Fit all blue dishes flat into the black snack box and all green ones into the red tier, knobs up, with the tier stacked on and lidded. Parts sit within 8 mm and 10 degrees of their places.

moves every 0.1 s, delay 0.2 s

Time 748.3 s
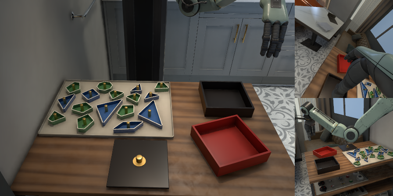C539 R611604455500600500484500401115t519487648i527625649m505626650r484626645e550590527

hold
Rm500498500
Ri497500500m500477498r500488501
Ri495500500m501448482r500451492
Ri493500499m502436455r502430465
Rm502455450r503442438
Rm502481466r503474446
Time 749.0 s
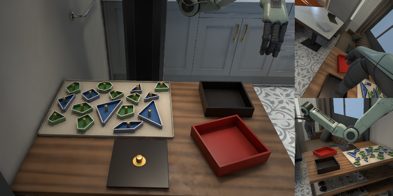C539 R611604455500600500484500401098t519487648i523624649m506584639r483590642e550590527

Rm501496487
Rm500499493r500500492
Ri500501500m500500494
R496502499t500503501i500497500
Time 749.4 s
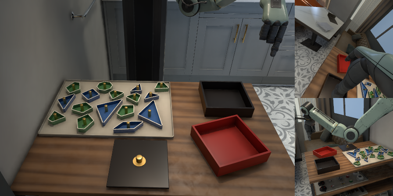C539 R611604455500600500484500401080t520487647i520621650m508553595r486548581e551590527

R489505499t500507501i500493500
R480510498500501500500t500510501i500491500
R471515496t500511500i500491500
R463519494499501500500t500510500i500490500
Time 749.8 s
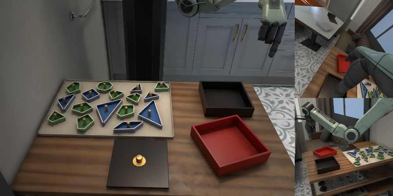C539 R608605454500600500484500401072t520492649i520615650m508553590r486548580e547593528

R457522493499502500500t500510500i500490500
R454524493499502500500t500510500i500490500
R454524493499502501500t500511500i500490500
R454525494499502501500t500511500i500489500
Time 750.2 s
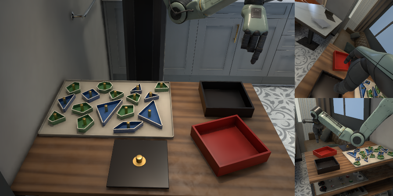C539 R591614451500600499482499402053t520506649i520602650m508553590r486548580e534603531

R454525494t500510500i500489500
R453524494499502501500t500510500i500489500
R453524493t499510500i500489500
R454524493499502500500t500510500i500495500
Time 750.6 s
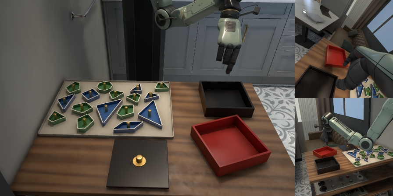C539 R571625449500600498480498402033t520519649i520589650m508552590r486548580e519611536

R454524493499502500500t500510500i500495500
R454524493499502501500t501500500r500500499
R454524494499502501500t501507498i502488497m500500498r500500498
R454524494499502500500t500501500i500498500m500500501r500500499
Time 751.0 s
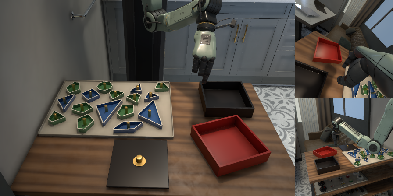C539 R550636445500600497477497403016t520531649i520580650m508552590r486548580e507616543

R453525493499502500500t500504500m500500501
R453525493498502501500t499502501m500500501r500500501
R454524493498502501500t500509498i501491498m500500498r500500499
R456523494499502501500t500501500i500499500m500500499r500500501
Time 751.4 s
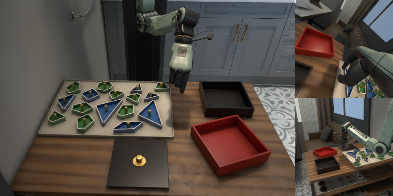C539 R529647442499600496474496403012t520533649i521577650m508552590r487548579e498619550

R458522495499502501500i500502500m500500501
R464519495m500500501r500500501
R470515496499501501500
R480512497
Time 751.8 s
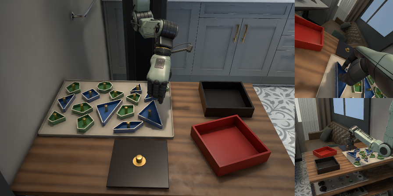C539 R510657440499600495472495404009t520536648i521576650m508552590r487548580e493620555

R489510498499501500500
R496507499
hold
hold
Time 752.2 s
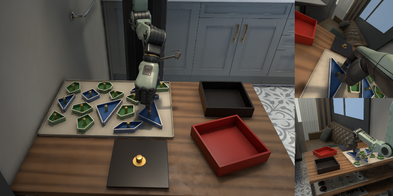C539 R502662438499600494471494405010t520535649i521577650m508552590r487548580e492620556

hold
R500506499500500501500
R501512498
R501513498
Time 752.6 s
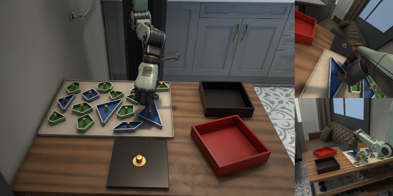C539 R502663438498600494471493405010t520535649i521577650m508552590r487548580e492620556

R500511500t500502500i500499500
R500508500t500505500i500496500
R500505500
Rt499505500i500496500
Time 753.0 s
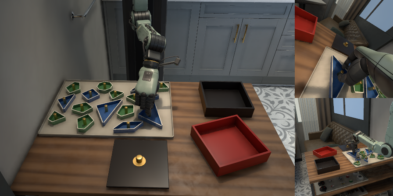C539 R502668438498600494471493405009t520536649i521576650m508552590r487548580e492620556

Rt500504500i501496500
Rt500504500i501496500
Rt500499500i500496500
Rt500502499i500499499
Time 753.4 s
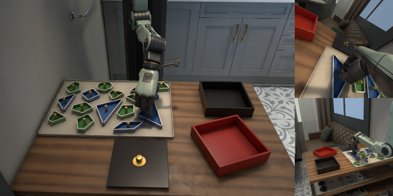C539 R502669438498600494471493405001t519541649i522571650m508552590r487548580e492620556

R500499500t501506498i501495498m500500498r500500498
R500492501t501509498i501494498m500499496r500500496
R502484501500499500500
R511480505500495500500m500500496r500500496
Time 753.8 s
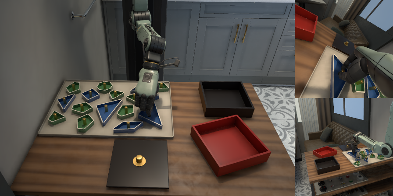C539 R502668438498600494471493405000t520542648i522570650m508552588r487548578e492620556

R522479509500490500500i501493498m500500496r500500497
R531483514500485500500m500500496r500500497
R538488516500482500500m500500496r500501497
R540492517500481500500
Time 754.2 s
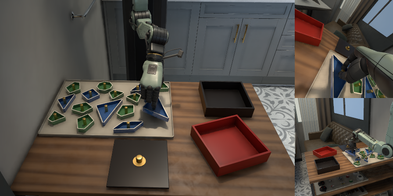C539 R511660442498600493485493401000t520543649i522570650m508552583r487548573e492621559

R540495518501481499500m500500496r500501497
R540496518501481499500
R541495517500481499500m500501497r500501497
R541495517500481499500
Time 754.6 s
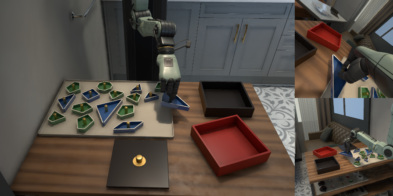C539 R529657450500600493513493401000t520543649i522570650m508552578r486550570e492621562

R540496517501481499500
R540496517501480499500m500501499r500501499
R541496517501480499500
R541495517501481499500
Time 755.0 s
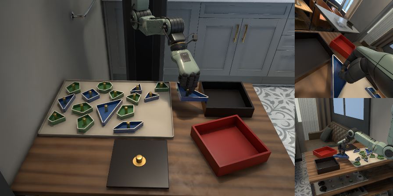C539 R547655457502600493542493409000t520543649i522570650m508553576r486551568e493621562

R541495517500481499500
R541496517500481499500
R540497517501481499500
R539498516501482499500
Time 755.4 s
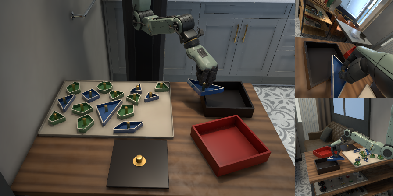C539 R565653465503600494566493425000t520543649i522570650m508554576r486551567e496620559

R536500515501483499500
R531501513501485499500
R524503510500488499500
R517505506500492499500
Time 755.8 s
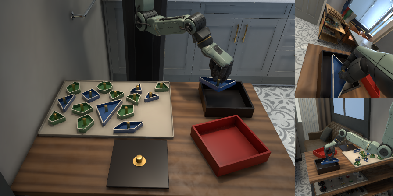C539 R581653472505600496583494444000t520543649i522570650m508554576r486551567e501619554

R510507504501495499500
hold
hold
R500499500
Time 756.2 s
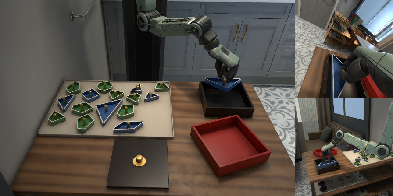C539 R586656474506600497587494452000t520543649i522570650m508554576r486551567e503619552

hold
R500500500
R499502499504501499500
R499504499507502499500
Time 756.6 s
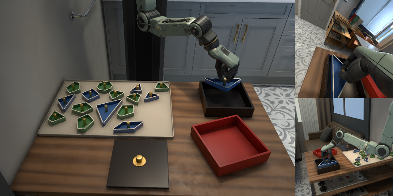C539 R586656474506600497587493452000t520543649i522570650m508554576r486551567e503619552

R499506499505502500500
R499508500
R499511502
R500513503
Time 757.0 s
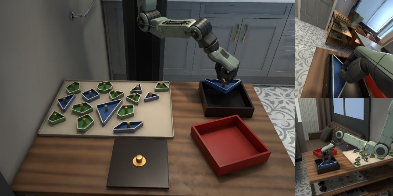C539 R586659474506600504586496449000t520543649i522570650m508554576r486551567e503619551

R500513502
R500511501
R500510501
R500509502
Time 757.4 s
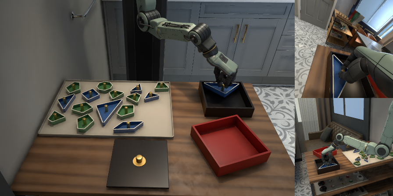C539 R586664475506600504586497449000t520543649i522570650m508554576r486551567e502619552

R499508502
R500506501t501505498i501495498
R500504500t500502500i500498500
R500503500t500499500i500501500
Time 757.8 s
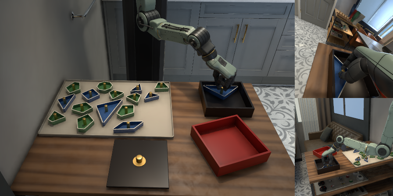C539 R586668475506600504586496449000t520543649i522570650m508554576r486551567e502619553

hold
Rt500499500i500501500
Rt500499500i500501500
Rt500497500i499503500
Ri499503500
Rt500497500m500500502r500499503
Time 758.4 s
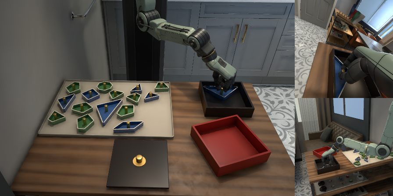C539 R586669475506600504586496449003t519541649i522572650m508554576r486551567e502619553

R500499501i500501500m500496505r500499506
R500493500m500500506r500499506
R499485500i500501500m500500505r500499507
R494477499t500498500i499502500m500503506r500499506
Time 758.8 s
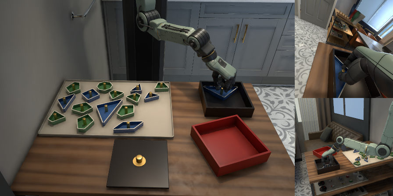C539 R586668475506600504586496449007t519537649i521575650m508551579r486550572e502619553

R487473497500501500500m500500507r500499505
R472477493500503500500i500501500m500498505
R458484490500505500500m499499503
R451492489499506500500
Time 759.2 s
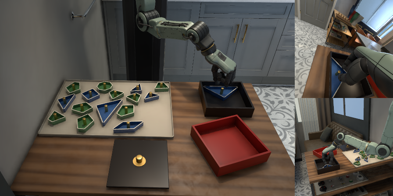C539 R582658474507600503585496448010t519536649i521577650m508553587r487549579e500619554

R450497489499506501500
R449499488500506501500
R449500488500506501500
R449500488499506501500
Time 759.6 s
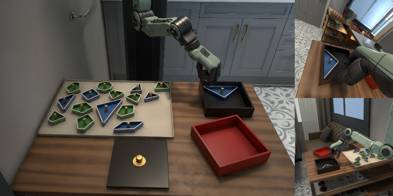C539 R560655469507600501580495441010t519536649i521577650m508552589r487549579e494621559

R449501488499506501500
R449500488499506501500
R449501488500506502500
R449501488500506502500
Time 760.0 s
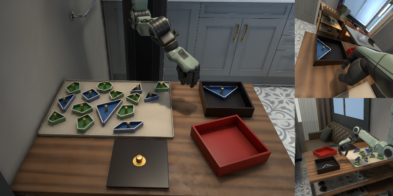C539 R538654464508600499575494434010t519536649i521577650m508552589r487549579e491621563

R449501488499506501500
R449501488499506501500
R449500488500506502500
R449500488500506502500
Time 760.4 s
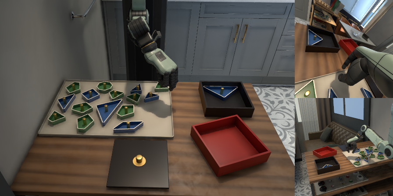C539 R515655459507600498568493427010t519536649i521577650m508552589r487549579e489621562

R449500488499506501500
R449500488499506501500
R449500488500506502500
R449501488500506502500
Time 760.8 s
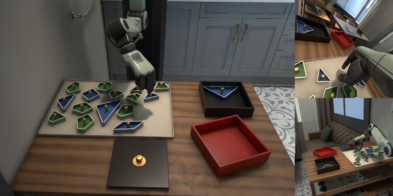C539 R493655454506600496562493422010t519536649i521577650m508552589r487549579e486620557

R450502488499506502500
R453504489499506501500
R458507490500505501500
R466510492500504501500
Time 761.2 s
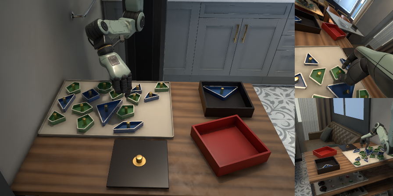C539 R470655449505600495555493416010t519536649i521577650m508552589r487549579e481619550

R475512494499503502500
R486513496499502502500
R496511499500501501500
R500506500
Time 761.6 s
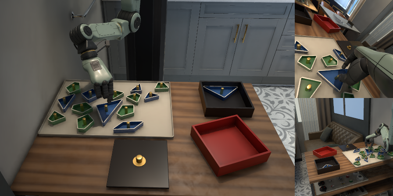C539 R457660445504600494550493414010t519536649i521577650m508552589r487549579e477618546

hold
hold
hold
R500506501
